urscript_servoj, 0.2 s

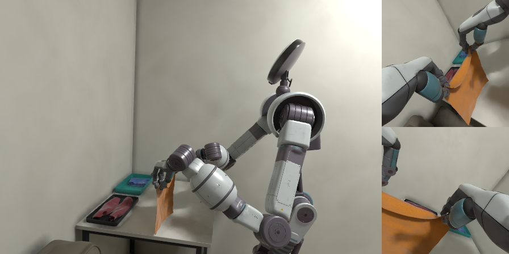R joints 49 16 -70 120 -26 -103 70, 592 86 264, 51 -8 -86, 85 -14 51, 0, tips 20 52 151, 30 66 154, 6 65 153. L joints 18 26 12 119 -120 83 151, 594 294 258, 21 -19 -96, -73 63 -29, 0, tips 22 -50 152, 30 -68 154, 6 -66 153. Torso joints 552. Base. Camera 293 1400 704, 16 -98 -14, -98 -17 6
servoj([0.8568, 0.2823, -1.2162, 2.1004, -0.4463, -1.7936, 1.2264]) # right
rq_move(255) # right
set_thumb([0.020, 0.052, 0.151]) # right
set_index([0.030, 0.066, 0.154]) # right
set_middle([0.006, 0.065, 0.153]) # right
servoj([0.3227, 0.4479, 0.2132, 2.0694, -2.0913, 1.4431, 2.6397]) # left
rq_move(255) # left
set_thumb([0.022, -0.050, 0.152]) # left
set_index([0.030, -0.068, 0.154]) # left
set_middle([0.006, -0.066, 0.153]) # left
set_torso([0.552])
set_base([0.000, 0.000, 0.0000])

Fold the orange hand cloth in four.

servoj([0.8496, 0.2764, -1.2093, 2.0734, -0.4117, -1.7832, 1.2340]) # right
set_thumb([0.024, 0.070, 0.144]) # right
set_index([0.029, 0.053, 0.148]) # right
set_middle([0.007, 0.060, 0.151]) # right
servoj([0.3045, 0.4422, 0.2046, 2.0409, -2.1054, 1.4170, 2.6031]) # left
set_thumb([0.024, -0.068, 0.144]) # left
set_index([0.029, -0.054, 0.148]) # left
set_middle([0.006, -0.062, 0.151]) # left
set_base([0.000, 0.000, 0.0001])
